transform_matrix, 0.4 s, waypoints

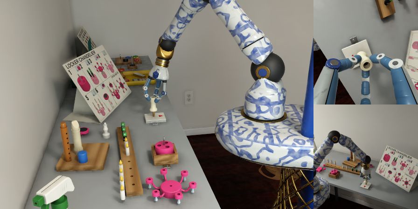R 502 -202 101, 25 20 -95, 83 -55 10, 22, tips 0 -19 146, 16 9 146, -17 10 146. Camera 246 1168 623, 16 -92 -37, -99 -16 -3
matrix: 0.505 0.827 0.246 0.502 0.807 -0.554 0.204 -0.202 0.305 0.095 -0.948 0.101; gripper: 0.022; thumb: 0.000 -0.019 0.146; index: 0.016 0.009 0.146; middle: -0.017 0.010 0.146

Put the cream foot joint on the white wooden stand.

matrix: 0.505 0.827 0.246 0.502 0.807 -0.554 0.203 -0.202 0.305 0.096 -0.948 0.094; gripper: 0.008; thumb: 0.000 -0.012 0.143; index: 0.007 0.004 0.142; middle: -0.006 0.004 0.141
